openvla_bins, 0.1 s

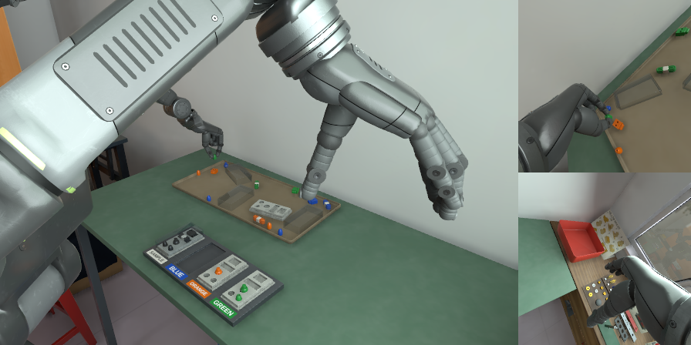R 105 17 380, 3 90 44, 99 4 -14, 96, tips 15 -12 123, 21 106 124, 4 106 125, -13 107 122, -28 104 102. L -157 -65 1436, 6 88 47, -81 31 -49, 0, tips 15 -36 124, 16 -57 125, 6 -44 65, -9 -41 58, -21 -40 53. Base. Camera 661, -3 -89 -45

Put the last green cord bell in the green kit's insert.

128 128 128 128 128 128 255 128 128 128 128 128 128 128 128 128 128 128 128 128 128 128 130 137 109 128 148 139 0 128 128 128 128 128 128 128 128 128 127 127 128 128 128 128 128 128 128
